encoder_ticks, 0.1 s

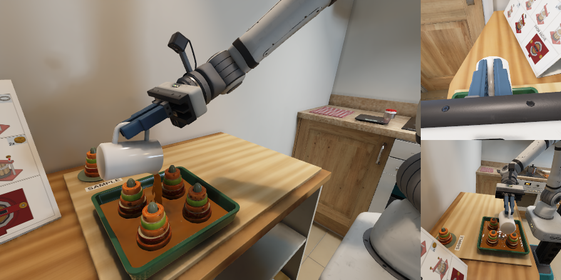R joints -27 11 121 90 55 -126, 431 394 208, 1 92 -38, 100 -1 0, 8. Torso joints 457. Base. Camera 120 501 306, 69 -63 -34, -66 -75 4
1741,2171,3424,3072,2672,613,8,457,0,0,2048

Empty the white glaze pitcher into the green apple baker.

1767,2181,3451,3137,2737,542,1,457,0,0,2048
